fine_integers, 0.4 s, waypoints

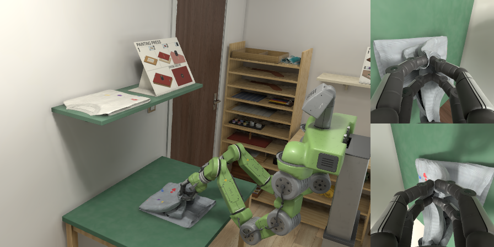R 588 -109 962, 68 0 -73, -73 1 -68, 0, tips 18 -4 147, 18 12 146, -18 8 147, -18 -7 147. L 589 107 962, 68 -1 -73, 73 -1 68, 0, tips 18 1 147, 18 -15 146, -18 -5 147, -18 4 147. Base. Camera -137 1467 1854, 45 -83 -33, -87 -49 5
58757,-10886,96172,-17791,17911,-7013,0,1796,-373,14681,1842,1185,14646,-1842,769,14735,-1842,-704,14743,58864,10737,96203,17901,17761,6965,0,1809,56,14666,1842,-1493,14591,-1842,-519,14686,-1842,375,14712,0,0,0

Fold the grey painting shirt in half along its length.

55624,-10741,92221,-18102,18250,-6584,0,1814,2776,12435,1842,-3270,11529,-1842,-3800,11206,-1842,3700,11265,55725,10861,92280,18235,18088,6571,39,1800,-3059,12417,1842,2900,11658,-1842,3662,11260,-1842,-3927,11209,-16,0,1
